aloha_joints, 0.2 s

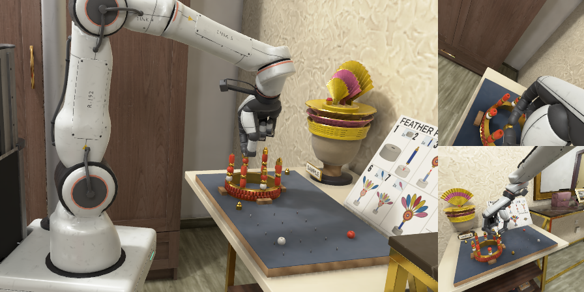R joints -26 -2 112 -120 -76 112, 399 311 145, 0 -1 -100, -16 99 -1, 0, tips 25 51 155, 26 80 157, 10 64 89, -14 61 80, -31 59 73. Torso joints 367. Camera 378 -963 527, -4 96 -27, 100 6 6
[-0.452, -0.037, 1.957, -2.086, -1.331, 1.961, 0.00, 0.025, 0.051, 0.155, 0.026, 0.080, 0.157, 0.010, 0.064, 0.089, -0.014, 0.061, 0.080, -0.031, 0.059, 0.073, 0.367]

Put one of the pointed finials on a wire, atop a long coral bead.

[-0.447, -0.032, 1.978, -2.075, -1.309, 1.920, 0.00, 0.025, 0.057, 0.152, 0.027, 0.074, 0.154, 0.009, 0.064, 0.089, -0.014, 0.061, 0.079, -0.031, 0.059, 0.073, 0.367]
